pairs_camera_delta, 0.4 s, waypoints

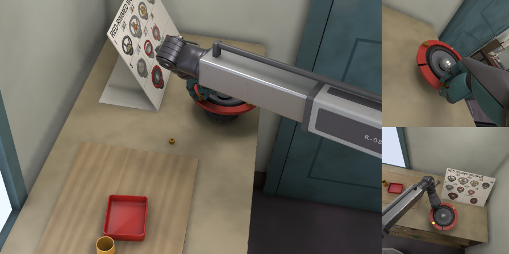R 27 -92 1456, -6 72 69, 84 -35 42, 8, tips 16 36 122, 24 59 122, 6 59 123, -8 30 73, -17 31 64. Base. Camera 1059, 7 -72 -70

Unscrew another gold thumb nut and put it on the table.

position x=+2 y=+0 z=+0 rotation rx=+2.9 ry=-37.2 rz=-35.8 grip=-8 thumb thumb_x=+1 thumb_y=+21 thumb_z=-10 index index_x=-1 index_y=-8 index_z=-3 middle middle_x=+0 middle_y=-12 middle_z=-6 ring ring_x=+0 ring_y=-1 ring_z=-5 little little_x=+1 little_y=+0 little_z=-5 | base forward=+0 left=+0 turn_left=+0.0
